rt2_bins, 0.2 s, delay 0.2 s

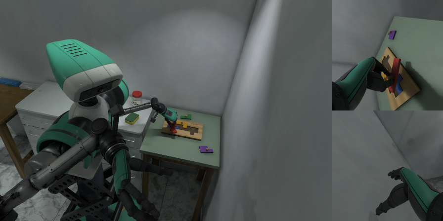R 405 -413 651, 97 -11 -23, -9 -99 8, 96, tips 15 -12 123, 21 106 124, 4 106 125, -13 107 122, -28 104 102. L 336 482 86, 5 42 -90, -99 11 0, 1, tips 15 -36 124, 16 -60 125, 6 -45 63, -10 -43 56, -22 -42 50. Base. Camera 431 -705 1097, -9 79 -61, 98 18 8

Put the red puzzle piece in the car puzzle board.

0 128 128 128 128 128 128 0 128 128 128 128 128 128 128 128 128 128 128 128 128 128 128 130 141 128 129 128 181 254 128 128 128 128 128 128 128 128 128 128 128 128 128 128 128 128 128 128
